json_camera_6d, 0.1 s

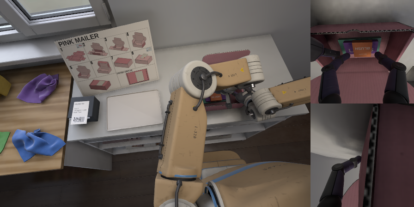R 407 -86 848, 1 -50 87, -98 18 12, 3, tips 0 -8 145, 0 12 144. L 288 -48 795, 6 15 99, -99 11 4, 62, tips 0 40 146, 0 -39 147. Base. Camera 1559, -8 -40 -91
{"right": {"position": [0.407, -0.086, 0.848], "rotation": [0.213, 0.849, 0.484, -0.977, 0.178, 0.119], "gripper": 0.003, "thumb": [0.000, -0.008, 0.145], "index": [0.000, 0.012, 0.144]}, "left": {"position": [0.288, -0.048, 0.795], "rotation": [0.106, 0.983, -0.151, -0.993, 0.114, 0.043], "gripper": 0.062, "thumb": [0.000, 0.040, 0.146], "index": [0.000, -0.039, 0.147]}, "base": [0.000, 0.000, 0.000]}

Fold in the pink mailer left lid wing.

{"right": {"position": [0.409, -0.083, 0.855], "rotation": [0.215, 0.832, 0.511, -0.976, 0.172, 0.132], "gripper": 0.000, "thumb": [0.000, 0.011, 0.135], "index": [0.000, -0.014, 0.131]}, "left": {"position": [0.286, -0.052, 0.763], "rotation": [0.106, 0.982, -0.157, -0.992, 0.114, 0.045], "gripper": 0.062, "thumb": [0.000, 0.040, 0.146], "index": [0.000, -0.040, 0.147]}, "base": [0.000, 0.000, 0.000]}
